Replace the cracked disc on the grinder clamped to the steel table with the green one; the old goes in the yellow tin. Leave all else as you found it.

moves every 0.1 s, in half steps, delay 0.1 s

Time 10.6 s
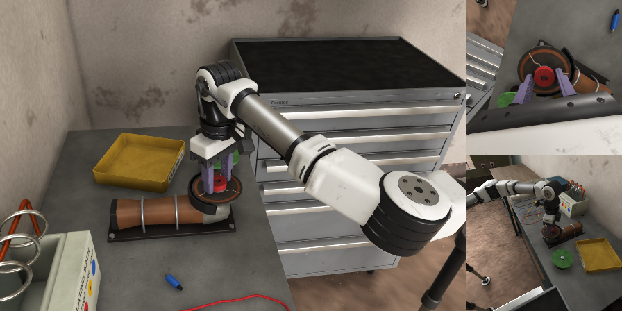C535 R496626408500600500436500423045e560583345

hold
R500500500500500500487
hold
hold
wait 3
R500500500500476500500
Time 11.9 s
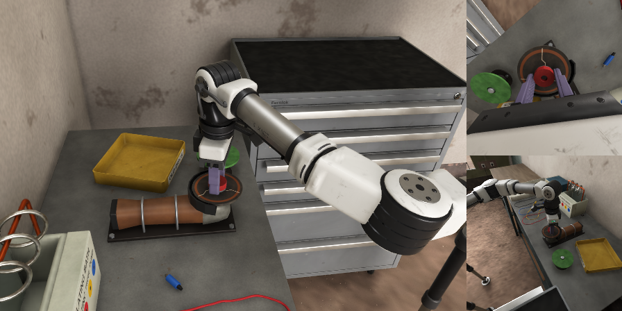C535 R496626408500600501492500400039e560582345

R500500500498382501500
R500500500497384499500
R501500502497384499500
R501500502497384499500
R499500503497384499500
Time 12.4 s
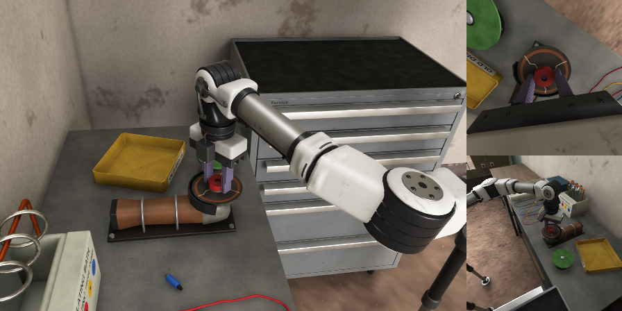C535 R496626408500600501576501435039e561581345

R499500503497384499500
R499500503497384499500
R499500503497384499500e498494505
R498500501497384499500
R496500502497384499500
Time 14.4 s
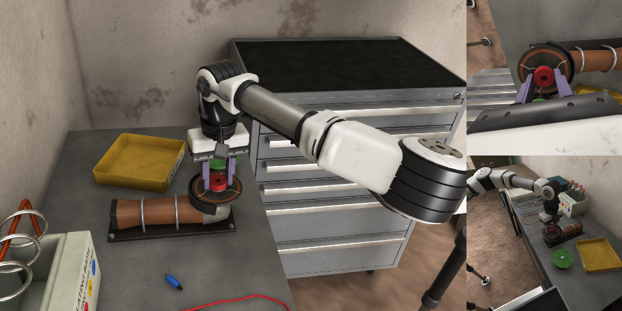C535 R497625408499600501408500462039e563568346

R499500498497498499500
R500500500499532498500
R501500502499576498500
R500500500499606498500e495522498
R500500500499616498500
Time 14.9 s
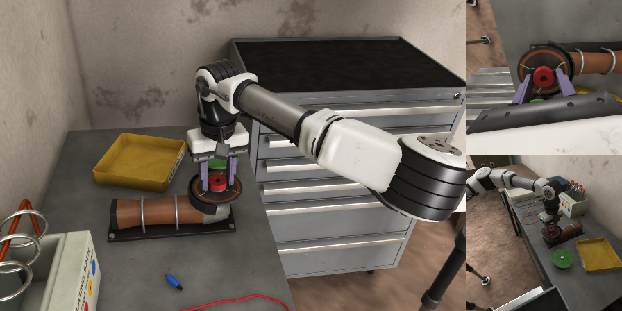C535 R496625408500600500403500475046e563569346

R500500500500616500500
R500500500500616500500
R500500500502616499500
R500500500502616499500
R500502500500616500500
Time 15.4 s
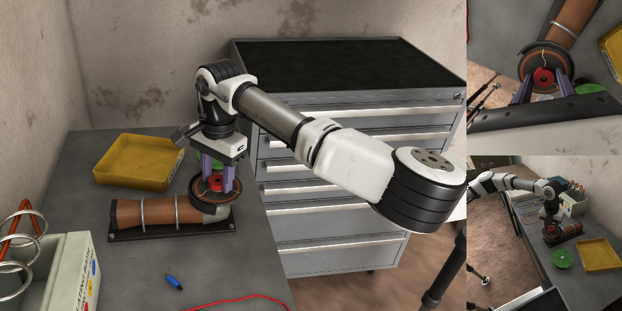C535 R496625408500600500429500571046e562573346

R500500500500616500500
R500500500500616500500
R500500500499616498500
R500502500499616498500
R500500500501618497500
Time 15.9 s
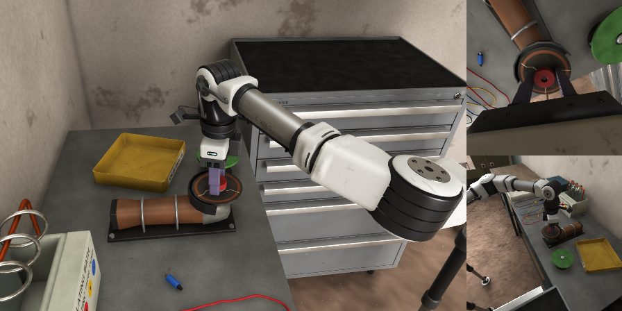C535 R496625408499600500515500599046e561576345

R500500500502618499500
R500500500502616499500
R500500500500616500500
R500500500500616500500
R500500500501616497500e496516502
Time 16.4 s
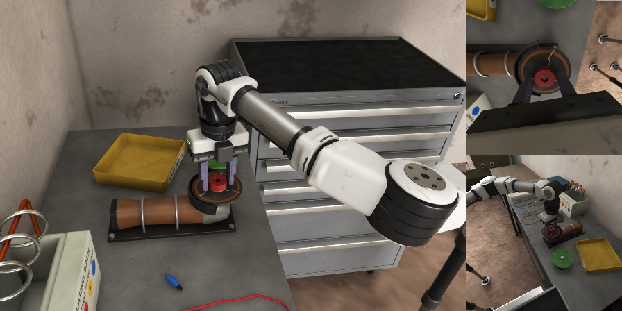C535 R496625408500600500596500527046e561578345

R500500500501616497500
R500500500500616500500
R500500500500616500500
R500500500500616500500
R500500500501616497500
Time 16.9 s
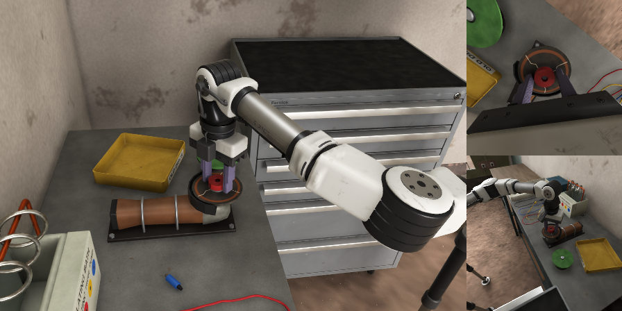C535 R496625408500600500572500430046e560581345

R500500500501616497500
R500500500500616500500
R500500500500618500500
R500500500500618500500
R500500500502594499488
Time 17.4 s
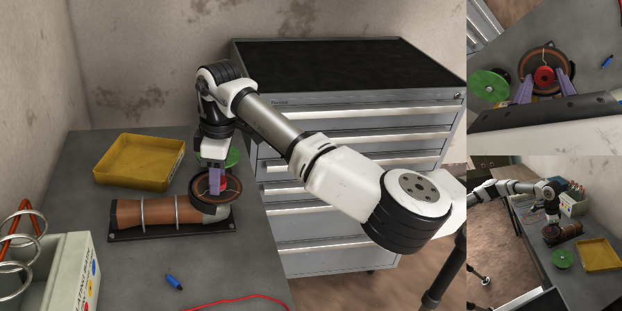C535 R496625408500600500476500403046e560582346

R500500500500552500500
R500500500500520500500
hold
hold
hold
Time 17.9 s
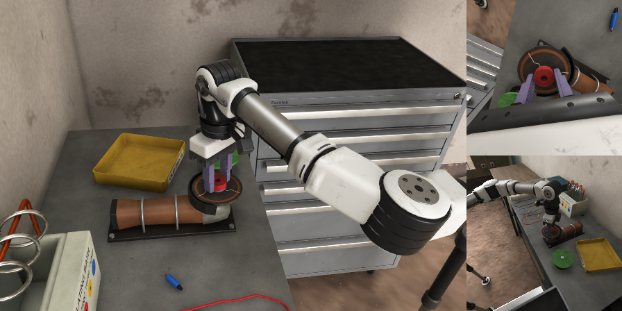C535 R496625408500600500435500424038e560583346

R500500500500498500493
R500500500500500500504
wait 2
R500500500500452500500
R500500500500406500500e500500500
R500500500500386500500
R500500500498384501500
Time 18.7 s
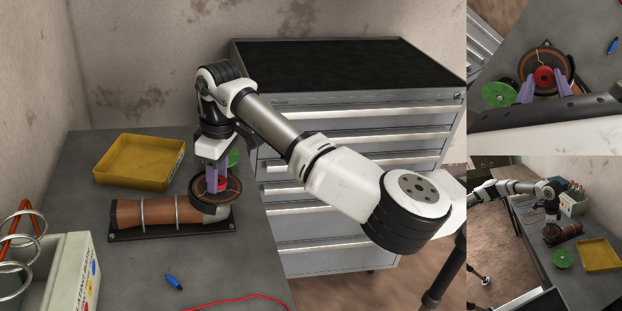C535 R496625408500600500472500404038e560582346

R500500500498384501500
R500500500498384501500
R500500500498384501500
R500500500498384501500e497496504
R501500502498384501500
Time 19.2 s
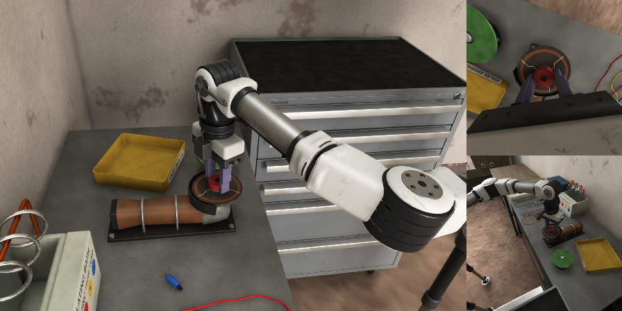C535 R496625408500600500569500428038e561581345

R499500503498382501500
R499500503498382501500
R499500503498384501500
R498500501498384501500
R498500501498384501500
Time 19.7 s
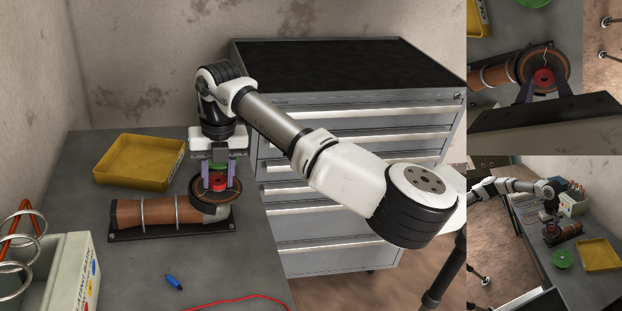C535 R497625408500600500599500513038e561579345

R498500501498384501500e499496503
R496500502498384501500
R496500502498384501500
R496500502496384502500
R496500502496382502500
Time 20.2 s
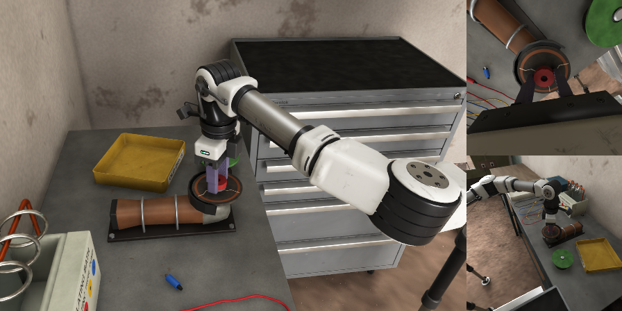C535 R497625408500600501529499596038e561577345

R496500502496382502500
R497500499496384500500
R497500499496384500500
R497500499496384500500
R497500499496384500500
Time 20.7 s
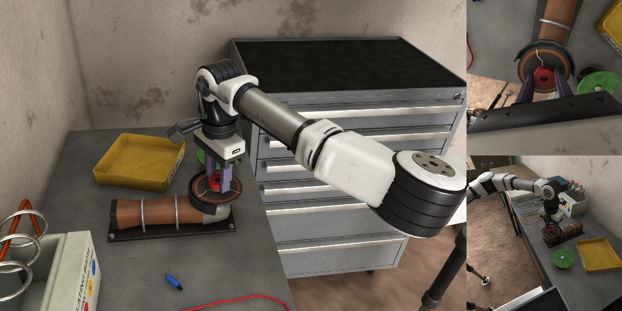C535 R497625408500600501432499573038e562574345

R497500499497384499500e499488507
R497500499497382499500
R497500499497382499500
R499500498497390499510
R499500498497420499508
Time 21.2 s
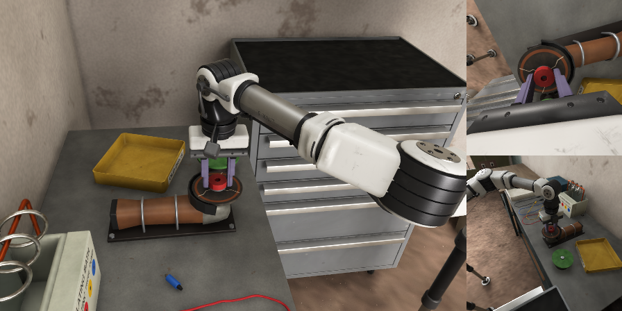C535 R497625408499600501403499478038e563570346

R499500498497456499500
R499500498499488498500
R499500498499512498500
R501500502499554498500
R501500502500592500500
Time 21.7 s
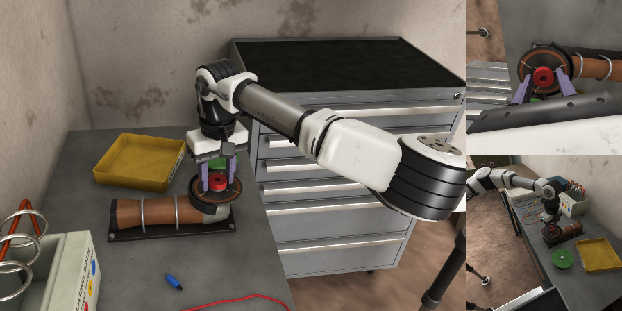C535 R496625408500600500409500458046e563568346

R500500500500612500500
R499500498500616500500
R500500500500618500500
R500502500499616498500
R500500500499616498500e496522497
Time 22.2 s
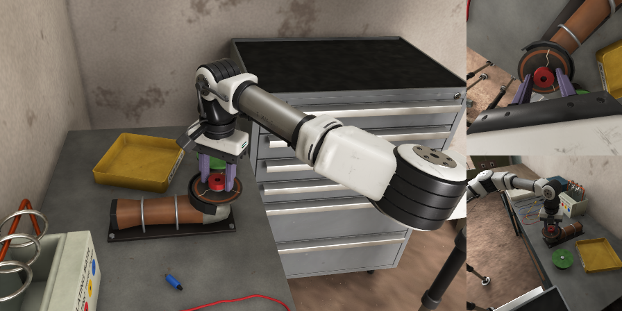C535 R496625408500600500416500554046e562572346

R500500500502616499500
R500502500502616499500
R500500500500616500500
R501500502500618500500
R500500500501618497500
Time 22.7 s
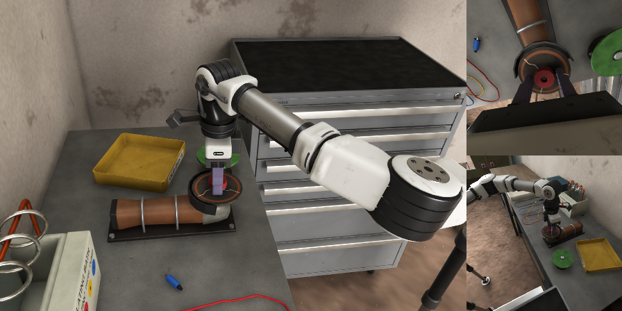C535 R496625408500600500504500600046e561576345

R500500500501616497500
R500500500500616500500
R500500500500616500500
R500500500502616499500
R500500500502616499500
